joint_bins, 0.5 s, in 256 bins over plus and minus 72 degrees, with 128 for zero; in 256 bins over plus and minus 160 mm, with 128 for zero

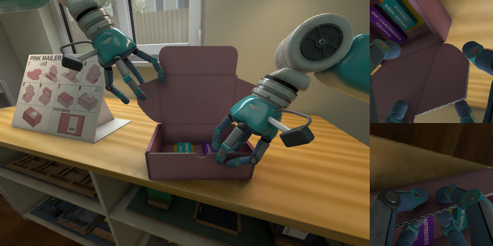R joints 47 38 -42 115 72 -86 24, 394 -81 63, -1 45 -89, 70 64 31, 17, tips 0 -15 123, 15 0 124, 0 16 124, -16 0 123. L joints 72 49 -52 101 87 -75 -15, 510 103 177, 17 -45 -88, -15 87 -47, 85, tips 0 50 123, 49 0 123, 0 -49 123, -49 0 123. Torso joints 353. Base. Head 0 24. Camera 170 0 237, 91 0 -41, 0 -100 0

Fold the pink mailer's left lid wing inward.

127 127 127 127 127 129 128 1 128 132 128 122 128 128 128 124 128 132 128 128 124 127 126 129 124 131 131 173 128 128 128 128 128 128 128 128 128 128 128 128 128 128 128 128 128 128
